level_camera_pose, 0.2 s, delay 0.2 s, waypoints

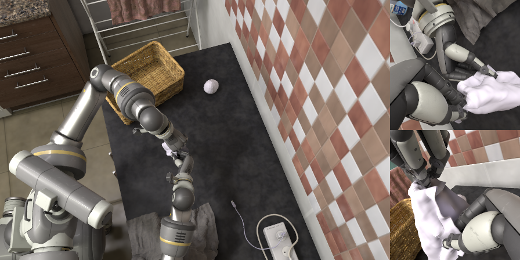R -104 1300 515, -61 41 68, 74 0 67, 0, tips 11 34 105, 15 43 106, 4 40 107, -10 38 102, -23 40 92. L -92 1225 535, 14 83 54, -50 -41 76, 0, tips 11 -33 105, 18 -41 105, 4 -41 106, -11 -38 103, -23 -40 92. Camera 1529, -2 91 42, 100 2 0
R474825379439541568574500567000t500500500i500500500m500500500r500500500l500500500 L477806384514583554450459576000t500500500i500500500m500500500r500500500l500500500

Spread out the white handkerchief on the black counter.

Rt503521491i501489496m501493496r500501500 L477806384513583554449459576001t505477491i498512495m500506497r500499500
